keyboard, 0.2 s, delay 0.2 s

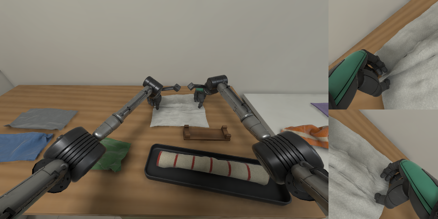R 192 462 591, 0 100 2, -10 -2 100, 41, tips 15 21 124, 21 77 125, 4 77 125, -13 75 122, -28 78 110. L -39 464 567, 0 100 2, 9 2 -100, 18, tips 15 -32 122, 21 -64 124, 4 -65 124, -13 -63 122, -27 -65 109. Base. Head 0 35. Camera 1337, 0 65 76, 100 0 0

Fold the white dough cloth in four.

R> s1 z6 L> z5 thumb 0 2 1 ring 0 1 0 little 0 1 0
